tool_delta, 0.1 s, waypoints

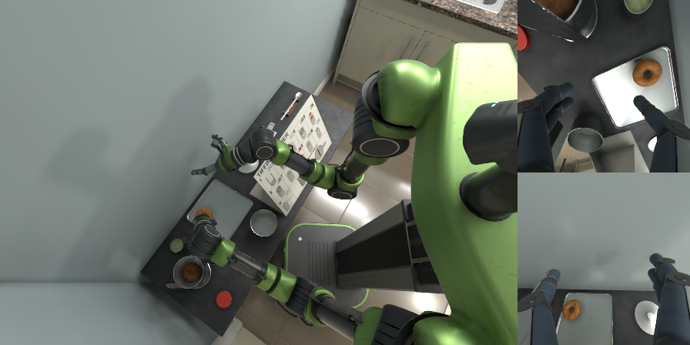R -218 836 411, -75 53 39, 47 0 88, 126, tips 0 -73 145, 12 72 147, -12 72 147. L -220 1014 172, 0 100 -1, -46 1 89, 86, tips 0 52 146, 12 -51 147, -12 -51 147. Base. Camera 1937, -4 92 38, 100 4 0

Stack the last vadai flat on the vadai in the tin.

R500500501t500501500i500498500m500499500 L507558532499500491501t500500500i500499500m500500500 B500500501
